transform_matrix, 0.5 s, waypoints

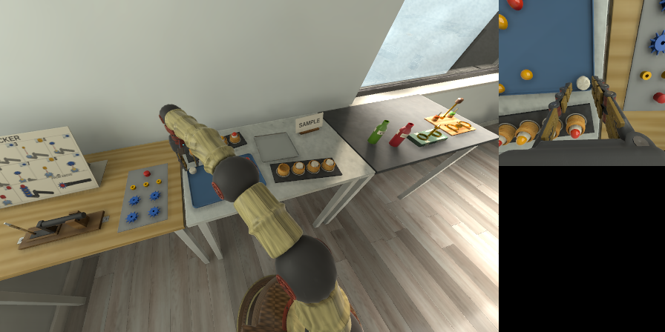R 567 567 79, -1 0 -100, -44 90 0, 44. Base. Camera 54 209 728, 64 8 -77, 13 -99 1
matrix: -0.898 -0.440 -0.008 0.567 -0.440 0.898 -0.003 0.567 0.009 0.000 -1.000 0.079; gripper: 0.044
base: 0.000 0.000 0.000

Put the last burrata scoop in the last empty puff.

matrix: -0.895 -0.445 -0.001 0.565 -0.445 0.895 0.005 0.574 -0.002 0.005 -1.000 0.064
